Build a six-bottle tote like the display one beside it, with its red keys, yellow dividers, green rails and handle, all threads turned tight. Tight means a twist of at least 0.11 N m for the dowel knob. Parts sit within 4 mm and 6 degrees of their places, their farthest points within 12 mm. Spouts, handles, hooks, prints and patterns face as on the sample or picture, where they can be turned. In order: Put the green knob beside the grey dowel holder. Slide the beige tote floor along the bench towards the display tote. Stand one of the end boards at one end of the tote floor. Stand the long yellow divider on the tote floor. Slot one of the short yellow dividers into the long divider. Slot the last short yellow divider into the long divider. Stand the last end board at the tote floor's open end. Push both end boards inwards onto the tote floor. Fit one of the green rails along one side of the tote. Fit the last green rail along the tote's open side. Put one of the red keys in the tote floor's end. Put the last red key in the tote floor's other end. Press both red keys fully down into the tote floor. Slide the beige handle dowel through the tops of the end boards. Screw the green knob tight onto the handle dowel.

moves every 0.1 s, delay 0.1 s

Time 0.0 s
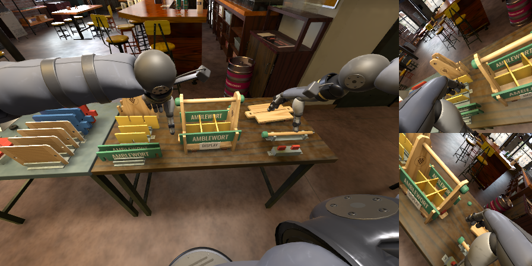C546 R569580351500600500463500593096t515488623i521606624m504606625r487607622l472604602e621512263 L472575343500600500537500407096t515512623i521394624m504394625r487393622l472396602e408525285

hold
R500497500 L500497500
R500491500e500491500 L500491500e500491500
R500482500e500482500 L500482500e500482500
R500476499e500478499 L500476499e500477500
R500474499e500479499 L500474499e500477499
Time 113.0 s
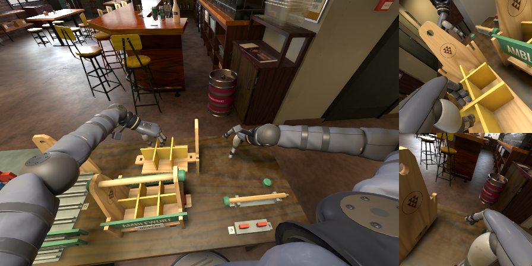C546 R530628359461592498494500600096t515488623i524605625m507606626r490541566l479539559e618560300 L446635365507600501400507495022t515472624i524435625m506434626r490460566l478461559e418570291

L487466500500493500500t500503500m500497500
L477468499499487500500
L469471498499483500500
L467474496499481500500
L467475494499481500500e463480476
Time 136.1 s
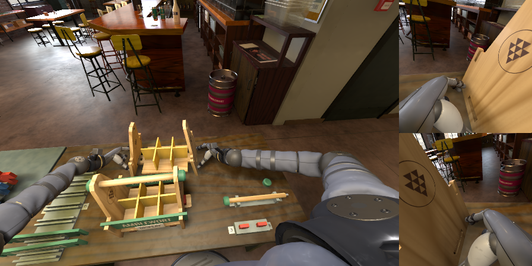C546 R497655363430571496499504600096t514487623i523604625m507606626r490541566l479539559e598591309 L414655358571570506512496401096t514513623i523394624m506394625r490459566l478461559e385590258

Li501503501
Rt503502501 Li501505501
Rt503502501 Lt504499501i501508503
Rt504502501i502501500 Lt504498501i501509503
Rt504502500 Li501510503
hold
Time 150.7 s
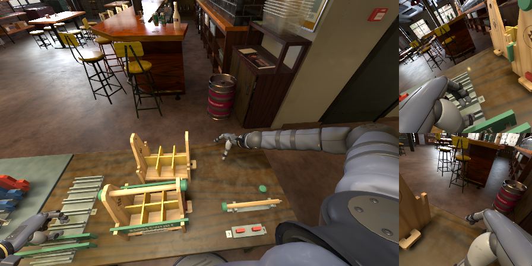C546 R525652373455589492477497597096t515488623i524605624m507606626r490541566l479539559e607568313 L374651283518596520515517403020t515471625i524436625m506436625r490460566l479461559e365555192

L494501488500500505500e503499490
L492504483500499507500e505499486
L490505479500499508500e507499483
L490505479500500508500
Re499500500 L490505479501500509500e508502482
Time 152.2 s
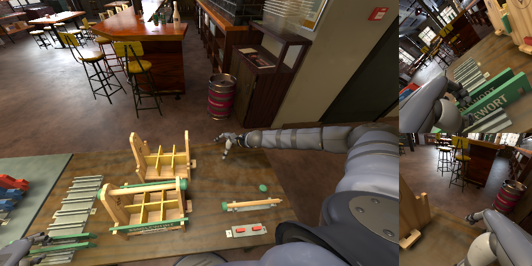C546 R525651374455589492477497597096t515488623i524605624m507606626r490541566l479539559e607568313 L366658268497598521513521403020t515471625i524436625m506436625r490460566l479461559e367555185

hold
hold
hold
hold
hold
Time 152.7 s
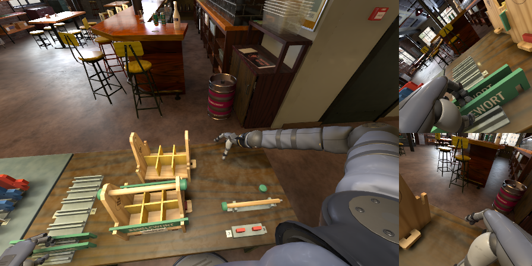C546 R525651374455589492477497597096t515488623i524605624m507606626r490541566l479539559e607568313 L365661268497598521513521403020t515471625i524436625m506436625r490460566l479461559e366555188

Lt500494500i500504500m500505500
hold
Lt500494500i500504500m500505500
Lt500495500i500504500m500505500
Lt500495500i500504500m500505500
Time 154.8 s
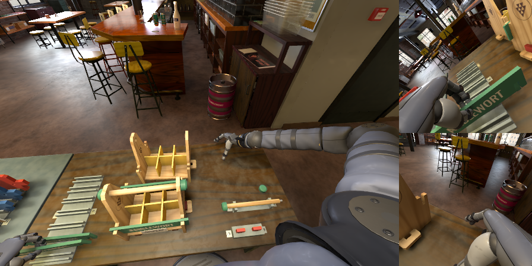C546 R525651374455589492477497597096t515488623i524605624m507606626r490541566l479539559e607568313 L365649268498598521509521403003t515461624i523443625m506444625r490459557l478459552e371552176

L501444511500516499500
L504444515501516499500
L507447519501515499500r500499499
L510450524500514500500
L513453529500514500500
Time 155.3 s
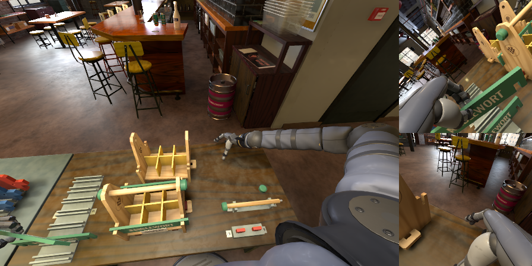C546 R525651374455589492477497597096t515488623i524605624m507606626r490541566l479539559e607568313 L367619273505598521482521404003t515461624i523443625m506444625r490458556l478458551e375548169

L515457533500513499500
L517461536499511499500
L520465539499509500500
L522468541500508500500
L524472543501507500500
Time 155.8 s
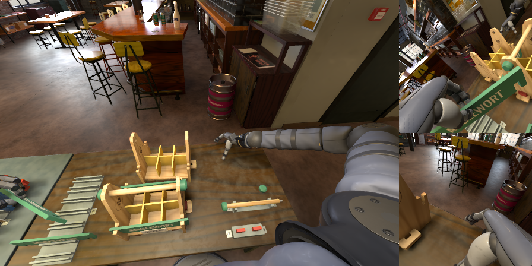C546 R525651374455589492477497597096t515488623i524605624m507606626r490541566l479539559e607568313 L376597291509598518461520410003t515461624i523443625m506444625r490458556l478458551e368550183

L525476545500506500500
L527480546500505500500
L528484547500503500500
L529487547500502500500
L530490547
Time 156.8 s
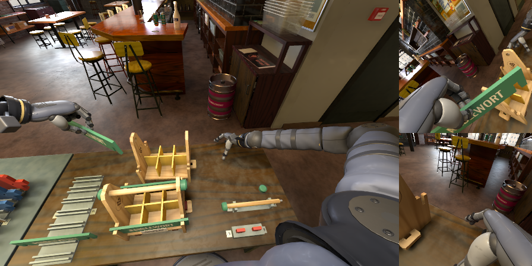C546 R525651374455589492478497597096t515488623i524605624m507606626r490541566l479539559e607568313 L406582340511598516452519415003t515461624i523443625m506444625r490458556l478458551e365549238

L535512542500494501500e520499544
L535517540500493501500e523500543
L535521537500492501500e525500540
L535526534500491501500e527504539
L535530531500489501500e528505535
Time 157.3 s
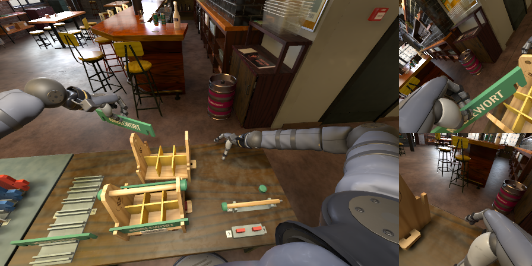C546 R525652374455589492477497597096t515488623i524605624m507606626r490541566l479539559e607568313 L425590363508599515461517410003t515461624i523443625m506444625r490458556l478458551e376549262

L534535528499488500500
L533539523499487501500
L532543517499486501500
L531545512500485501500
L528546506500485501500
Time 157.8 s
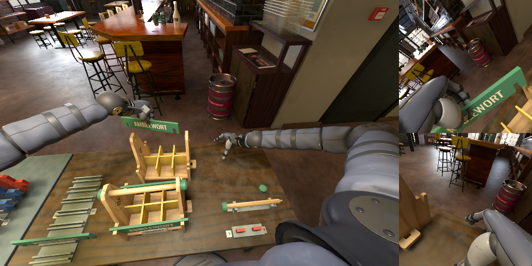C546 R525651374455589492477497597096t515488623i524605624m507606626r490541566l479539559e607568313 L443609377503599514481514403003t515461624i523443625m506444625r490458556l478458551e393555280

L523542502499486501500t501478491e526522513
L516534499499489500500e521517510
L510522499500493500500
L505510498
L501502499
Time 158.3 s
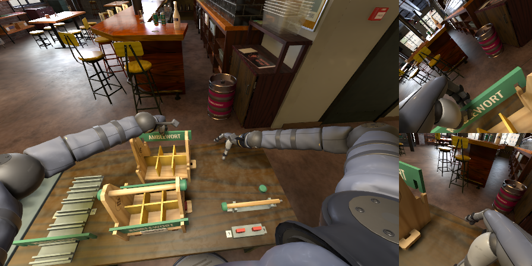C546 R525652374455589492477497597096t515488623i524605624m507606626r490541566l479539559e606568313 L454628379500599513502513401003t515461624i523443625m506444625r490458556l478458551e405565286

hold
hold
L499506499
L499512499499500501500
L499514499
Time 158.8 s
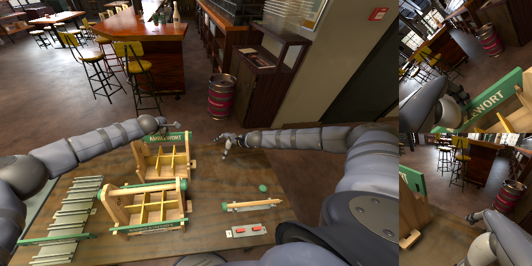C546 R525652374455589492477497597096t515488623i524605624m507606626r490541566l479539559e606568313 L454631379499599513503513401003t515461624i523443625m506444625r490458556l478458551e405567286

L500512500
L500515499
L500518499
L500516500
L500512500
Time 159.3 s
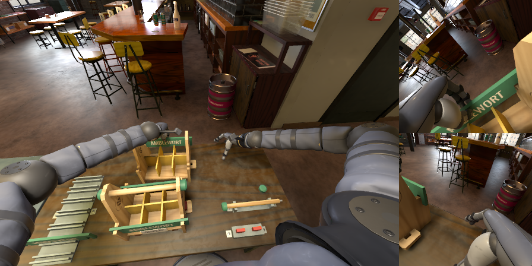C546 R525652374455589492477497597096t515488623i524605624m507606626r490541566l479539559e607568313 L454639379499599512503512401003t515461624i523443625m506444625r490458556l478458551e408571286

L500506500
hold
hold
hold
L500505499
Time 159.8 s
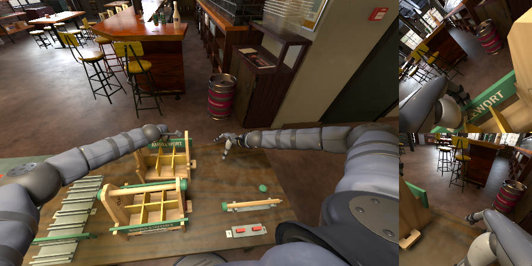C546 R525652374455589492477497597096t515488623i524605624m507606626r490541566l479539559e607568313 L454642379499599512503512401003t515461624i523443625m506444625r490458556l478458551e409573286

L500511499
L500514499
L500511500e504503501
L500506500501500501500
hold
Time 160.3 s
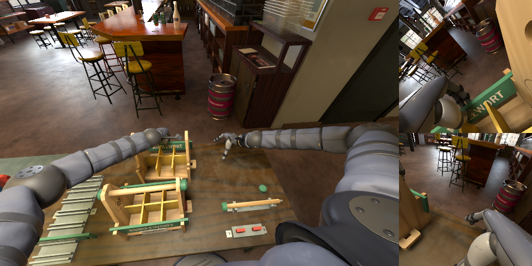C546 R525652374455589492477497597096t515488623i524605624m507606626r490541566l479539559e607568313 L454647379499599512503512401003t515461624i523443625m506444625r490458556l478458551e410576286

L499501499500500500500
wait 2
Lt500484494i499508497m500508496
Lt500494498i500503499m500503499
Lt500501500i500499500m500499500
Lt500502500i500498500m500498500
L500501500t500503500i500497500m500497500
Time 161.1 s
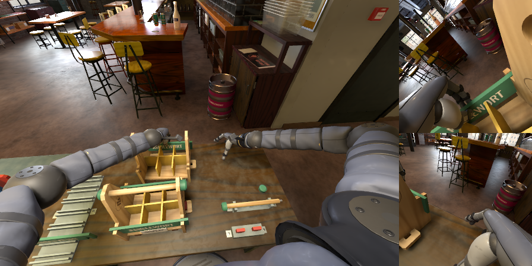C546 R525651374455589492477497597096t515488623i524605624m507606626r490541566l479539559e606568313 L454647379498599513503513401005t515462624i524442625m506443625r490458556l478458551e410576286

Lt500504500i500496500m500496500
Lt500508500i500492500m500493500r500500503l501502502
Li500495500r500501504l501502503
Lr500502507l501502506
Lr500501504l500501505
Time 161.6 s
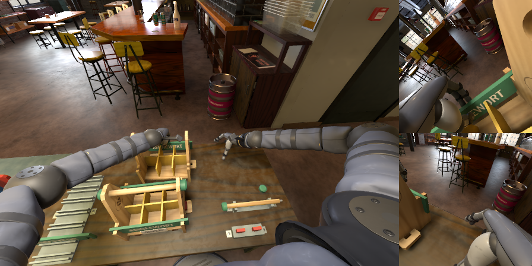C546 R525652374455589492477497597096t515488623i524605624m507606626r490541566l479539559e607568313 L454647378498599513503513401020t515470624i524435625m506436625r490458558l479460553e410576286

Lr500500504
Lr500500502l500500502
Li500500501r500500502l500500502
Lr500500502
hold
Lr500501501
Ri499500500m499493500
Ri496500500m498469495
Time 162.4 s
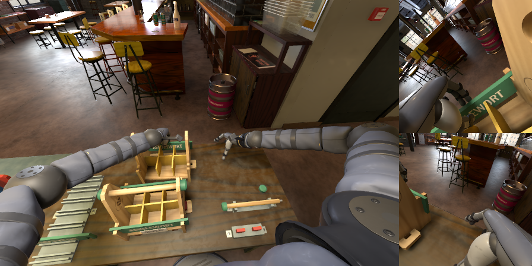C546 R525651374455589492477497597096t515488623i524605624m507606626r490541566l479539559e607568313 L454647379498599513503513401022t515472624i524434626m506434625r490459566l478461559e410576286

Ri493500499m499445474
Ri493500499m500449456
Ri498501500m499469459
Ri498505498m499490475
Ri498504498m501497492
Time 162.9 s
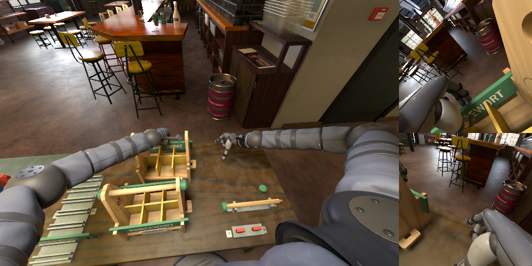C546 R525651374455589492477497597071t515488623i518602625m505546586r490541566l479539559e607568313 L454647379498599513503513401022t515472624i524434626m506434625r490460566l478461559e410576286

Rm501499494
hold
hold
hold
hold
hold
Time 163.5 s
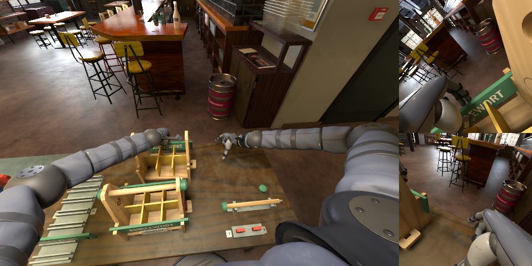C546 R525652374455589492477497597072t515488623i516605623m506543574r490541566l479539559e607568313 L454647379498599513503513401022t515472624i524434626m506434625r490460566l478461559e410576286

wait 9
L500486499t500499500i500501500m500501500
L499472497
L496465485
L493465471499500500500e469478489
L490464463498500500500e466476485
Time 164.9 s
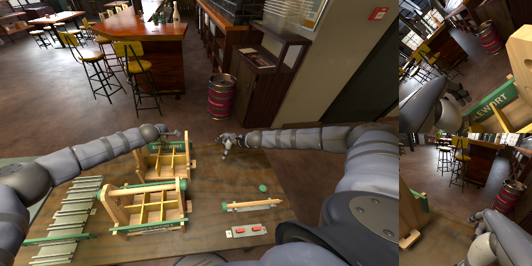C546 R525652373455589492477497597072t515488623i516605623m506543574r490541566l479539559e606568313 L453636374498599513503513401021t515471624i524435626m506435625r490460566l478461559e405571285

L488465459498499501500e467478482
L488466459498499501500e469479480
L487466460497499500500e471478479
L485465461497499500500e473475478
L482466462497499501500e473476475
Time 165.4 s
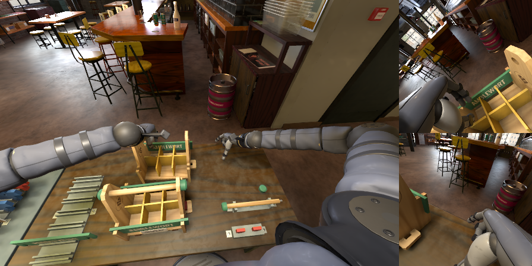C546 R525652374455589492477497597072t515488623i516605623m506543574r490541566l479539559e606568313 L447617353497599510504510401020t515471624i524435626m506435625r490460566l478461559e388559275

L477469463496499501500
L471474463496499500500
L464484464497499500500
L459495466497499500500
L457507469497499499500e476500453
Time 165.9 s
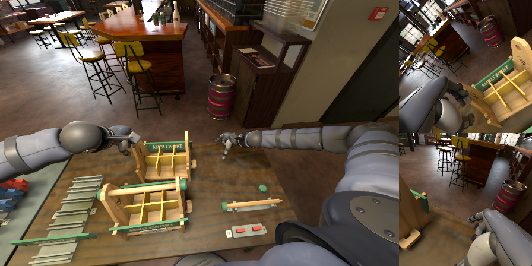C546 R525651374455589492477497597072t515488623i516605623m506543574r490541566l479539559e607567313 L432604333496600505506506400020t515471624i524435626m506435625r490460566l478461559e373550258

L458516471498499499500e480502453
L459521472498499500500
L460524472498499500500
L461526472
L462527471499499499500
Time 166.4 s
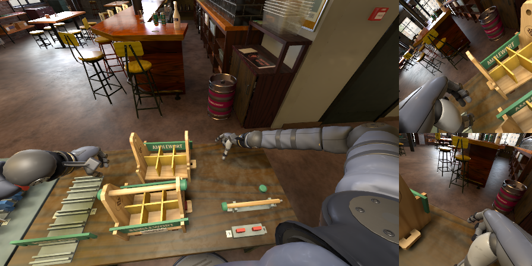C546 R525651374455589492477497597072t515488623i516605623m506543574r490541566l479539559e607568313 L410614318497600502508502400020t515471624i524435626m506435625r490460566l478461559e363553232

L463528471
L464528471
L464529471
L465529471499499499500
L466529471
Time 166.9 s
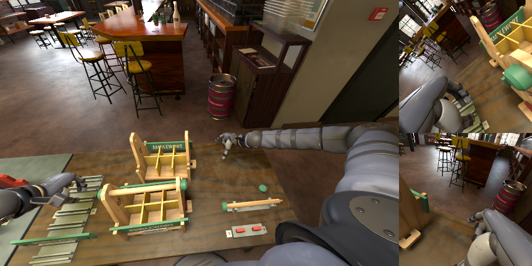C546 R525651374455589492477497597072t515488623i516605623m506543574r490541566l479539559e607568313 L390629302498600501509501400020t515471624i524435626m506435625r490460566l478461559e362556209

L466529470
L466530470
L466529469
L467528470
L470526472499499499500
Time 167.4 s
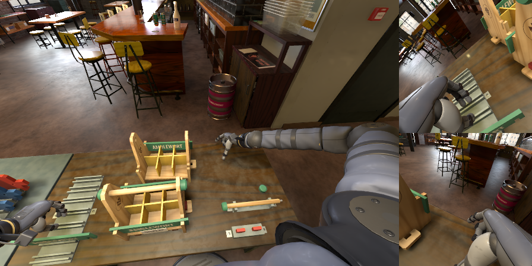C546 R525651374455589492477497597072t515488623i516605623m506543574r490541566l479539559e607568313 L372645286499600500509501400020t515471624i524435626m506435625r490460566l478461559e364555194

L476521478
L483516484
L491508491
L497502497
hold
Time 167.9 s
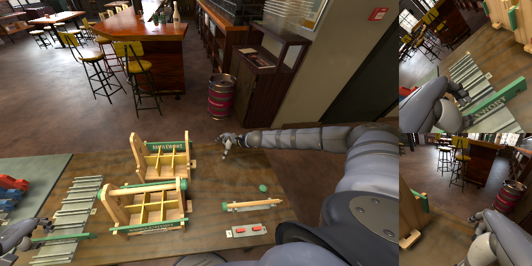C546 R525651374455589492477497597072t515488623i516605623m506543574r490541566l479539559e607568313 L363654276500600500510500401020t515471624i524435626m506435625r490460566l478461559e365555191

hold
hold
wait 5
L500508500
L500516500
L500519500
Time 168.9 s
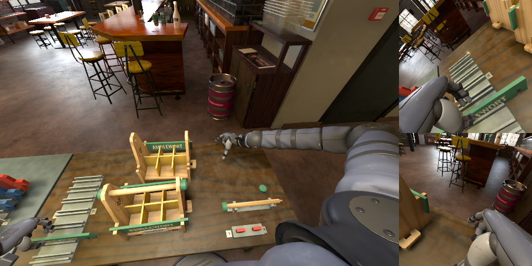C546 R525651374455589492477497597072t515488623i516605623m506543574r490541566l479539559e607568313 L362655277500600500510500401020t515471624i524435626m506435625r490460566l478461559e365555192

L500517501
L501510501
hold
L500499499
hold
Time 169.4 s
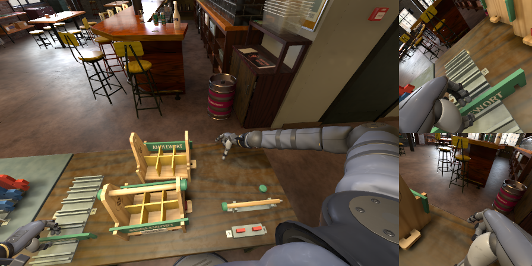C546 R525651374455589492477497597072t515488623i516605623m506543574r490541566l479539559e607568313 L363662277500600499510500401020t515471624i524435626m506435625r490460566l478461559e364558195

hold
Lt500498500i500504500m500503500
Lt500496500i500506500m500505500
Lt500496500i500507500
Lt500496500i500507499m500505500
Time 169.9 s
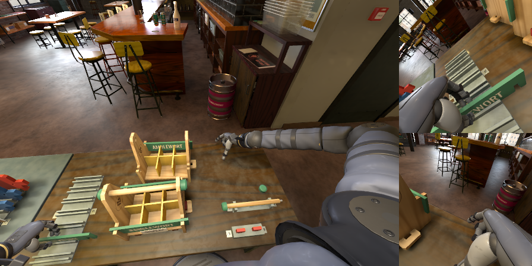C546 R525651374455589492477497597072t515488623i516605623m506543574r490541566l479539559e607568313 L363661277500600500510500401014t515468624i524440626m506439625r490460566l478461559e364558195

Lt500496500i500507499m500505500
Lt500496500i500506500m500505500
Lt500501500i499500500m500505500
L500500500t500501500m500505500
Lt500495499i499504499m500501499
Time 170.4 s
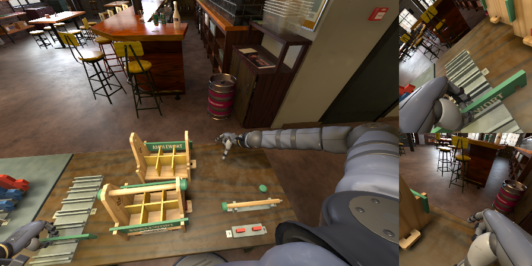C546 R525651374455589492477497597072t515488623i516605623m506543574r490541566l479539559e607568313 L363661277500600500510500401006t515467625i524445626m506445626r490460566l478461559e364558195

Lt501485495i499509497m500504497r500500498l501500499
Lt502477492i498512496m500507495r500500497l501500497
Lt503475491i497513495m499510495
Lr500500497l501500497
Lt502477491r500500497l501500498
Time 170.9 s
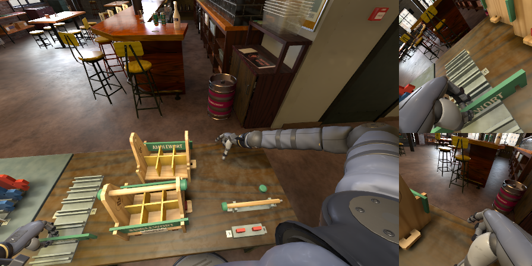C546 R525651374455589492477497597072t515488623i516605623m506543574r490541566l479539559e607568313 L363661277500600500510500401003t515464624i524446626m506446625r490460563l479461557e364558195

Li496514494l500500498
Lr500500497l500500498
hold
Lt503478491r500499497l500499498
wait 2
Lr499499499l500499499
hold
